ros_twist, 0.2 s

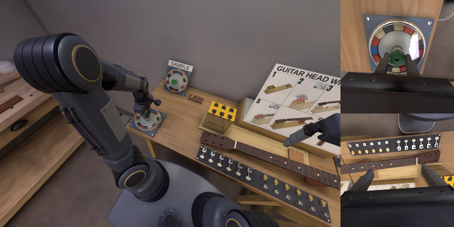R 297 -266 323, 0 0 -100, 0 100 0, 110. L 336 330 68, 0 0 -100, -100 3 0, 36. Base. Camera 36 32 649, 51 25 -82, 44 -90 0

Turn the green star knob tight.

right_twist: {linear: {x: 0.000, y: 0.000, z: 0.000}, angular: {x: 0.00, y: 0.00, z: 0.00}}
right_gripper: {position: 0.110}
left_twist: {linear: {x: -0.002, y: -0.001, z: -0.001}, angular: {x: 0.02, y: 0.00, z: -2.19}}
left_gripper: {position: 0.027}
cmd_vel: {linear: {x: 0.000, y: 0.000}, angular: {z: 0.00}}
